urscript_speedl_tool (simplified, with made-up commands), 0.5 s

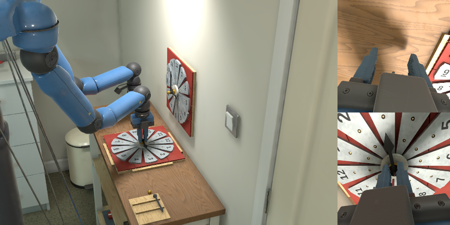R -106 1046 1693, 0 100 0, -95 0 -32, 15. L -159 1045 1956, 0 100 0, 33 0 -94, 59. Base. Camera 1106, 0 47 88, 100 -1 0

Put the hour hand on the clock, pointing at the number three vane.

right: speedl(in_tool([-0.001, 0.001, 0.022, 0.00, 0.00, 0.00]), a=5)
right: rq_move(235)
left: speedl(in_tool([0.000, 0.000, 0.000, 0.00, 0.00, 0.00]), a=5)
left: rq_move(94)
set_base([0.000, 0.000, 0.000])
